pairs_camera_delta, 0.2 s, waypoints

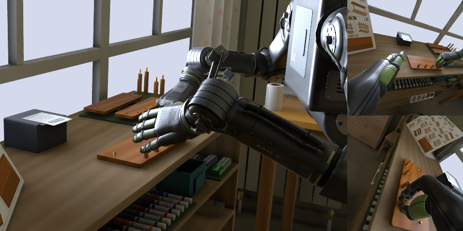R 9 46 1513, -11 97 20, -58 10 -81, 4, tips 16 37 124, 23 56 125, 6 57 125, -10 43 56, -22 42 51. L 31 34 1090, 32 38 87, 92 8 -37, 30, tips 56 -104 75, 26 -144 96, 5 -154 102, -17 -144 97, -39 -121 88. Base. Camera 469, 6 -96 -26

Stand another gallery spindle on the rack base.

R: position x=+0 y=+3 z=+1 rotation rx=-0.4 ry=+0.2 rz=-0.7 grip=+2 thumb thumb_x=+0 thumb_y=-2 thumb_z=+0 index index_x=+0 index_y=+2 index_z=+0 middle middle_x=+0 middle_y=+2 middle_z=+0 ring ring_x=+1 ring_y=-1 ring_z=+0 little little_x=+1 little_y=-1 little_z=+1 | L: position x=+0 y=+0 z=+0 rotation rx=-0.5 ry=+0.2 rz=-0.6 grip=+1 thumb thumb_x=+1 thumb_y=+1 thumb_z=+1 index index_x=+0 index_y=+1 index_z=+0 middle middle_x=+0 middle_y=+0 middle_z=+0 ring ring_x=+0 ring_y=+0 ring_z=+0 little little_x=+0 little_y=-2 little_z=-2 | base forward=+0 left=+0 turn_left=+0.0
